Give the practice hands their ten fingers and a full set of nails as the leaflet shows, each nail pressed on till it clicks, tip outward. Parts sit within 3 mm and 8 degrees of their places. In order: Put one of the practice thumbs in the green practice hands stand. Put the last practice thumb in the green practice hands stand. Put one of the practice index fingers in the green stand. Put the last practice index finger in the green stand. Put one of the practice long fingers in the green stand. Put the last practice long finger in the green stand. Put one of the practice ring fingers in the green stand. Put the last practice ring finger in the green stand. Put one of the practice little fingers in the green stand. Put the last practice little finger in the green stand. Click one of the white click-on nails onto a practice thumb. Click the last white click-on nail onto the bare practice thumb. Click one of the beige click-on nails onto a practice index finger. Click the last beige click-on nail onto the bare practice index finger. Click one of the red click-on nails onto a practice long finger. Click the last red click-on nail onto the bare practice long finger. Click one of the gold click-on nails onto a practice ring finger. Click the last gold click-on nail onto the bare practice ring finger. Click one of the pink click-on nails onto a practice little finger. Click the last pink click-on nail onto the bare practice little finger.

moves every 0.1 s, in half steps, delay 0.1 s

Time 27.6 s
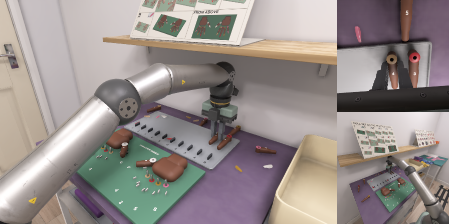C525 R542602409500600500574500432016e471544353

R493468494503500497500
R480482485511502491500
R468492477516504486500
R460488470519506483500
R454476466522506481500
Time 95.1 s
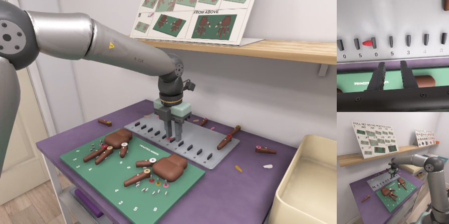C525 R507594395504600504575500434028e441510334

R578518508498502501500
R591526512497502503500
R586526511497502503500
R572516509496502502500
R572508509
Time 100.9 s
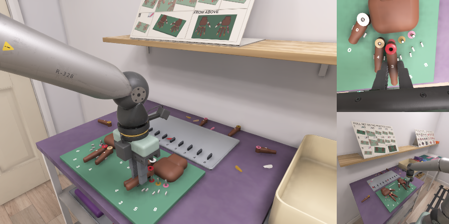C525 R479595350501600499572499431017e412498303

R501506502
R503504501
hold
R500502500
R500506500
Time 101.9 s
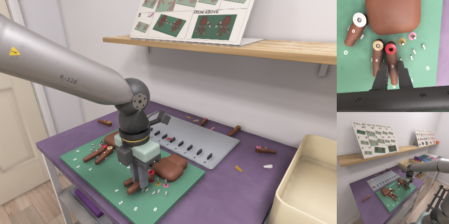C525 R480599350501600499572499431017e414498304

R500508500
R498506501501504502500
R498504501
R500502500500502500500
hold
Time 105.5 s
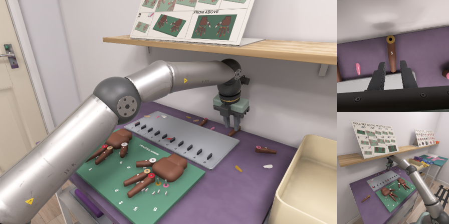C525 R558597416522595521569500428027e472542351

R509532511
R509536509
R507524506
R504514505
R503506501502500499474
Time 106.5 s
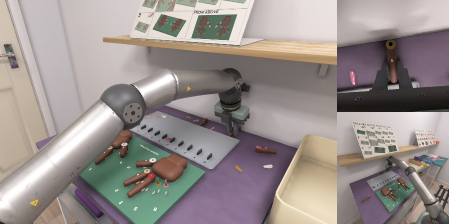C525 R560604418523595522569500428016e474546352

R493452499
R461460491
R427480485500502500500
R415490481
R422498483498502501500
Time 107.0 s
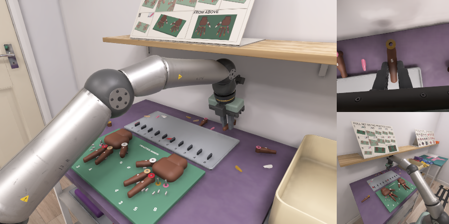C525 R549596416523595522568500427016e462530348

R420494483
R410486481499502503500
R395478477499504503500
R384472476500504500500
R377470475
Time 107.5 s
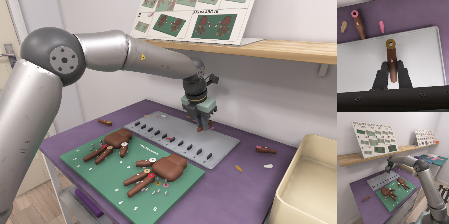C525 R524593410523595521567500425016e442512338

R376478473498502501500
R374488474499504503500
R371496473499504503500
R371498473498504501500
R372500474
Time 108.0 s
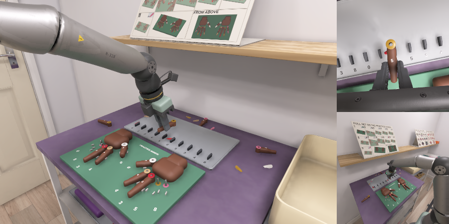C525 R488589403524595520564500423016e421501321

R372500474498502501500
R372500474498504501500
R372498474
R372500474501504502500
R386502475
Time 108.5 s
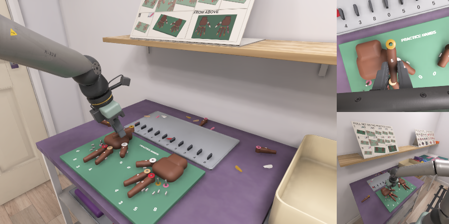C525 R449589394525595520561500421016e409498303

R406508481498502501500
R438520489
R469534494
R488528499
R496512500
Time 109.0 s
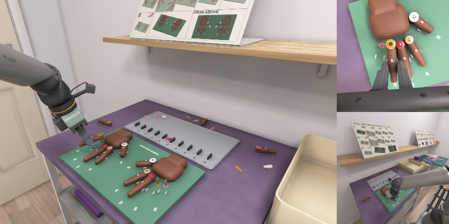C525 R434595391525595518561500421016e407498300

hold
hold
R501502502
R501506502
R503508503501500502500
R503508501
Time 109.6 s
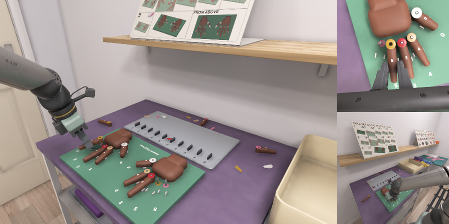C525 R434596391524595519561500421016e407498301

R500508500
R501506502
hold
R501502502
R500504500
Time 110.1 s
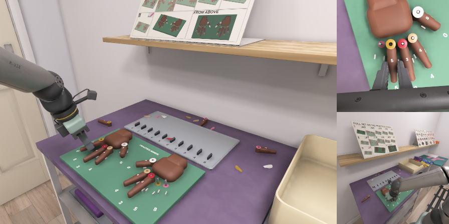C525 R435597391524595519561500421016e408498302

R500506500
R500508500
R500510500
R500512500
R500510500
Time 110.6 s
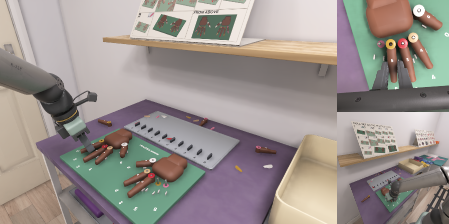C525 R435599391524595519561501421016e408498303

R500510500
R502508499502498499500
R502506499500496500500
R502504499500496500500
hold
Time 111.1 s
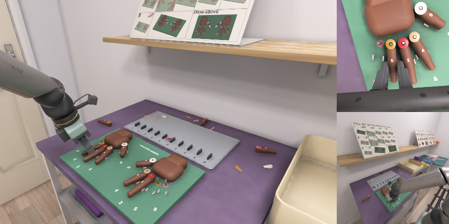C525 R435601391524595520562501421016e408498304

hold
R502506499
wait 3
R504508498
R501506497
R500506500
hold
R503508501
hold
R503506501
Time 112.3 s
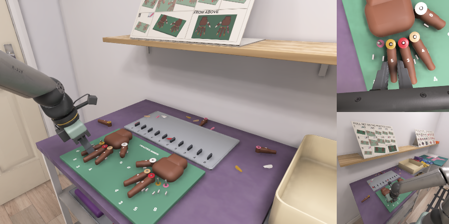C525 R435601391524595520562501421016e408498304

R503506503
R505506502
R506506499
hold
R505506498
hold
R505506496
R504508494
R502508495
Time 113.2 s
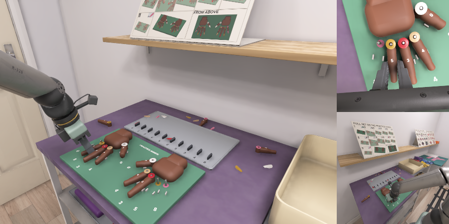C525 R435601391523595520562501422016e408498303

R500506496
hold
R498508496
hold
R497508499
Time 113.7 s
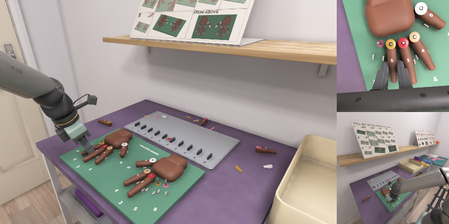C525 R435601391524595520562501421016e408498303

R496506500
R496506502
R499506503
R497508503
R498506505
R501506506
R503506507
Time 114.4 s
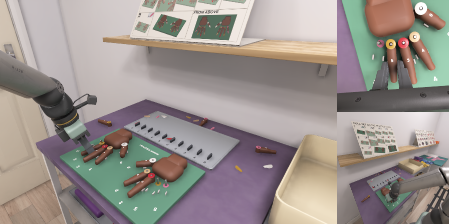C525 R435601391524595519562500421016e408498304

hold
R505506506
R503506503
R503506501
R499504498
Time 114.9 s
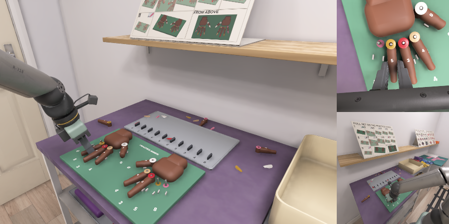C525 R435601391524595519562500421016e408498304

R498506496
R498506495
hold
R497506497498496501500
R497508499498494501500
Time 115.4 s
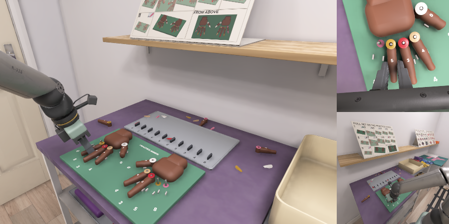C525 R435601391524595520562501422016e408498303

R498508496
R499506494
hold
R497508493
R498508490
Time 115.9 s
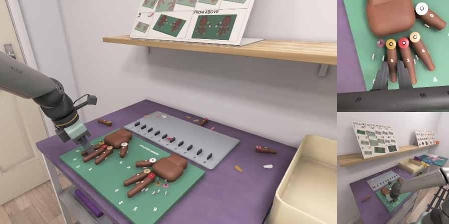C525 R435601391524595521563501422016e408498303

R497508488
hold
R500500500500500500500
hold
hold
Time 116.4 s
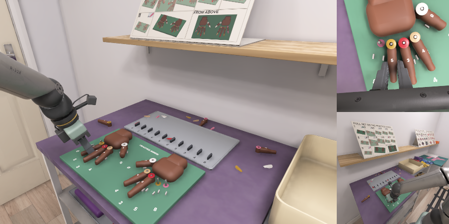C525 R435601391524595521563501422016e408498303

hold
hold
hold
R500504500
R500506500
R500508500
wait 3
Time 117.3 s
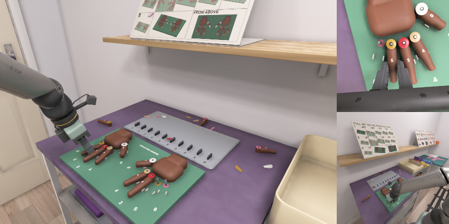C525 R435601391525595521563501422016e408498303

R503506501
R502506499
R499506498
hold
hold
R498506501
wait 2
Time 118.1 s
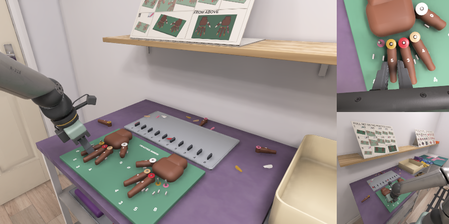C525 R435601391525595521563501422016e408498303

R499508503
hold
R502506504
hold
R503506503
R505506502
R504506500
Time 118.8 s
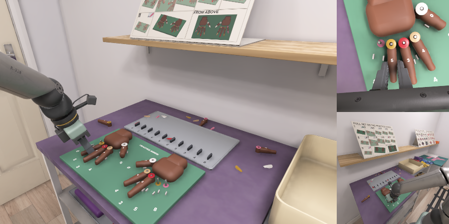C525 R435601391524595521563501422016e408498303

hold
R505506498
hold
R505506496
R502508495
hold
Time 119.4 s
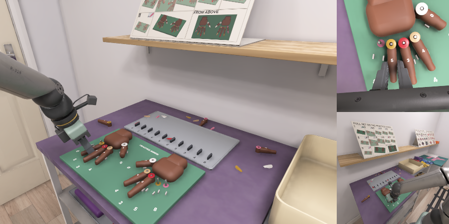C525 R435601391524595522563502423016e408498302

R499506494
hold
R498506495
R496508495
R494508496
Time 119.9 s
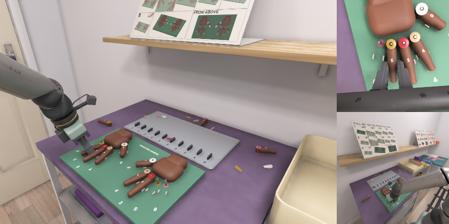C525 R435601391525594522563501423016e408498302

R494506496
R493506499
R494506501
hold
R493506503
R495506504
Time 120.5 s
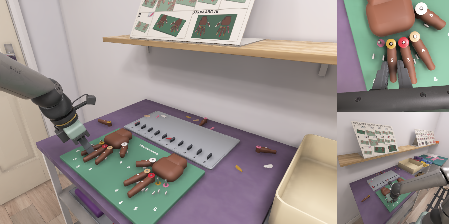C525 R435601391525594521563501422016e408498303

R496506506
hold
R499506507
R501506508
R503506507
